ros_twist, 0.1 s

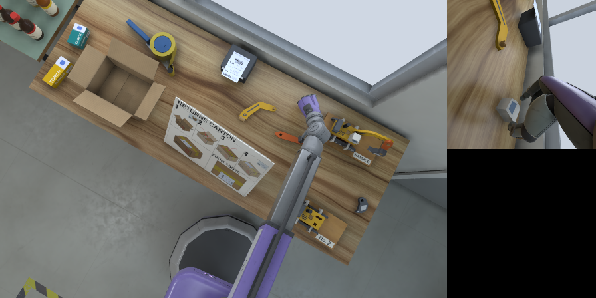R 909 -15 42, 48 -29 -83, 52 85 0, 28, tips 15 15 122, 15 80 123, 6 36 87, -9 32 78, -18 32 70. Base. Camera 457 195 1416, 10 4 -99, 40 -92 1

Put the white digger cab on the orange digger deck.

twist: {linear: {x: 0.012, y: -0.008, z: -0.049}, angular: {x: 0.00, y: 0.00, z: 0.00}}
gripper: {position: 0.029}
thumb: {thumb_x: 0.000, thumb_y: 0.000, thumb_z: 0.000}
index: {index_x: 0.000, index_y: 0.000, index_z: 0.000}
middle: {middle_x: 0.000, middle_y: 0.000, middle_z: 0.000}
ring: {ring_x: 0.000, ring_y: 0.000, ring_z: 0.000}
little: {little_x: 0.000, little_y: 0.000, little_z: 0.000}
cmd_vel: {linear: {x: 0.000, y: 0.000}, angular: {z: 0.00}}
